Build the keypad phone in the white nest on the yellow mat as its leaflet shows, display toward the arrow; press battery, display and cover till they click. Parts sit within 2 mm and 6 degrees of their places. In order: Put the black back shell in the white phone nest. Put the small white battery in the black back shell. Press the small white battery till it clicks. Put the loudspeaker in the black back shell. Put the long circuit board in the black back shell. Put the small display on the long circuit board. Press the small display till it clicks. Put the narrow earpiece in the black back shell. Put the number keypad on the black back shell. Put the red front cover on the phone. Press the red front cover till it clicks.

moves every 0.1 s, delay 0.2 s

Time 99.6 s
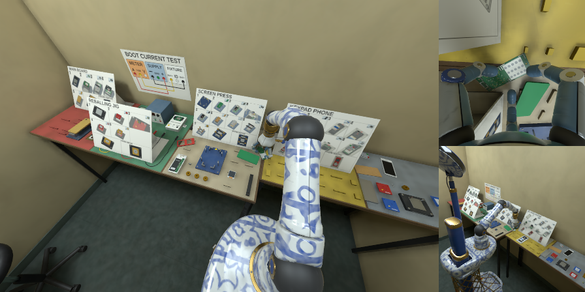C550 R568679385501600493432495427053t500466636i530518635m470517636e558574321

hold
hold
hold
hold
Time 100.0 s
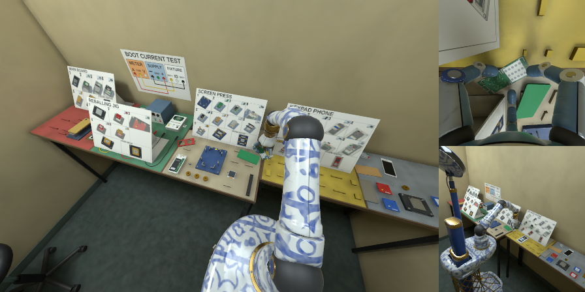C550 R569679385502600493429496429053t500466636i530518635m470517636e558574321

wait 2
R500503499
R501505499500499500500
R501506499
R500505500
R500504500
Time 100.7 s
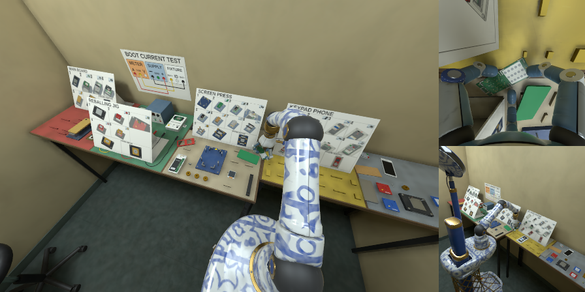C550 R569681385502600493430496429053t500466636i530518635m470517636e558575322

R500503500
hold
hold
hold
hold
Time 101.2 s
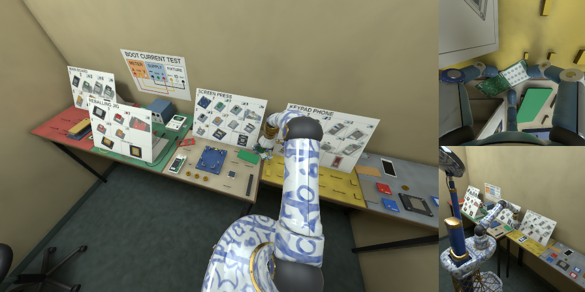C550 R569682385501600493430496429053t500466635i530518635m470517635e558575322

Rm499501501
hold
Rt500499501
hold
R500502500500499499500t500501499i497498497m502499497
R500502499500499498500t500505497i496497497m504498497
R499503499501499498500i496497498m504497498
R499501499501499498500i496498499m504497499
R500500500t500498501i498499500m500499500
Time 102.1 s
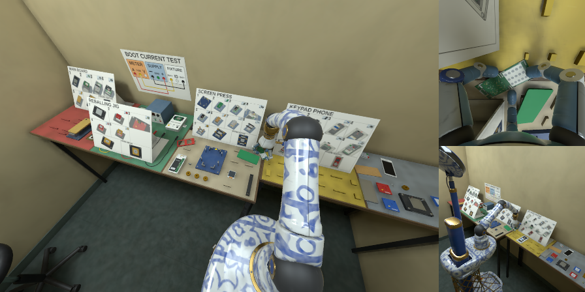C550 R569682385503600494431497428049t500467634i528516633m472517634e558575322

Rt500499501i497499498m504498498
Rt500501501i497498498m504497498
Rt500503498i497498498m505497498
hold
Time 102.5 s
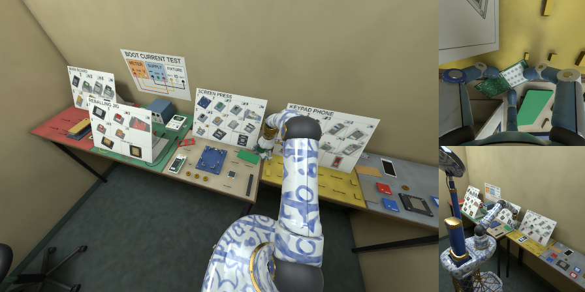C550 R569683385504600495431499427045t500468634i525514633m473515633e557574322

Ri498499500
R500498500
R500497500
R500496500
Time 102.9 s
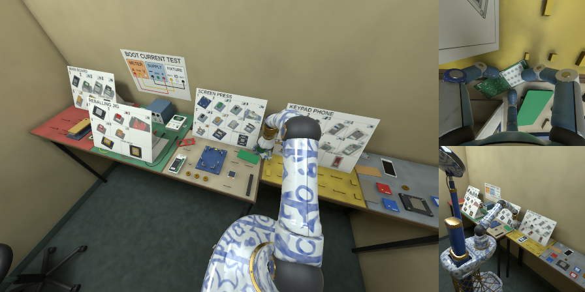C550 R569683385505600495431499427042t500469633i522513631m475516632e557574322

R500495499
R500495499
R501495500
R501496500
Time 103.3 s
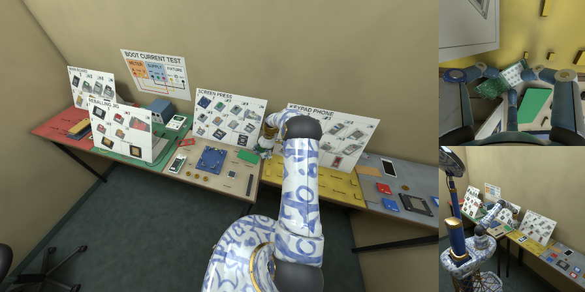C550 R569681385505600495431499427041t500469633i521512631m475516632e557573321

R500498500
hold
hold
hold
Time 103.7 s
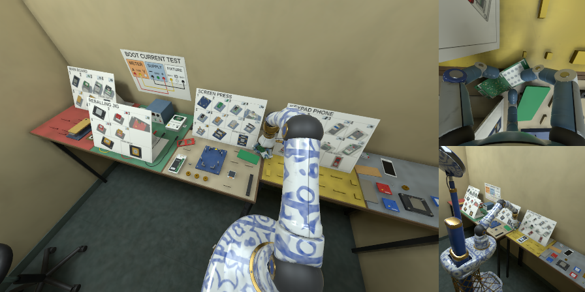C550 R569680385505600494431499427041t500469633i521512631m475516632e557573321

R500498497500504500500m503495498
R499497495500508500500
R498497493500510500500
R498497492500511500500
R499496491500512500500
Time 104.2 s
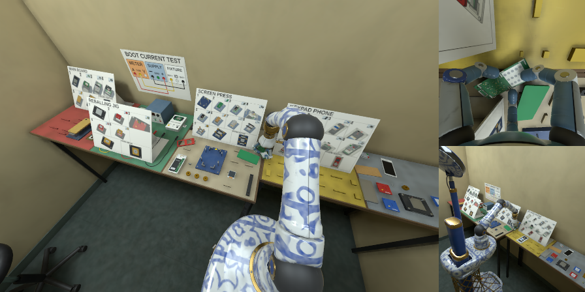C550 R569679383504600494427499431041t500468633i521512631m475516632e556572320

R499495490499512500500
R497495488499509500500
R497494487500505500500
R502487486500503500500
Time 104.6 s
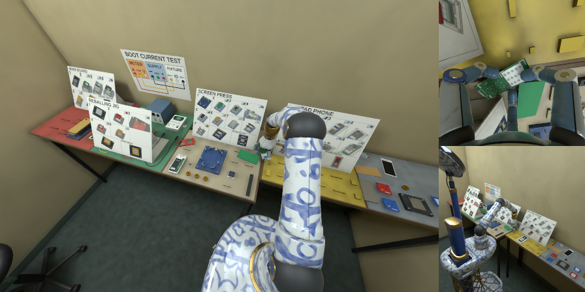C550 R568678380503600494416499445041t500468633i521512631m475515632e555568318

R509482484500503501500
R521483475499505501500
R531486465499507501500
R538491461500508501500e513481478
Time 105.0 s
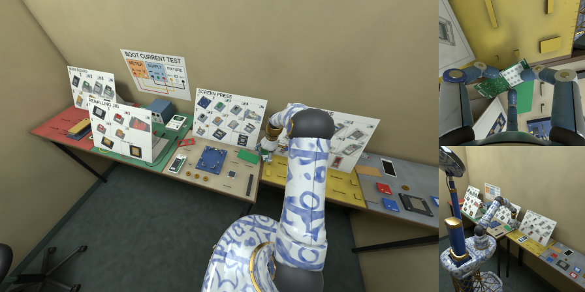C550 R569673373502600494413499451041t500468633i521512631m475515632e555562313

R543495462500509501500
R548498465499509501500
R551500469499509501500
R550502475499509501500
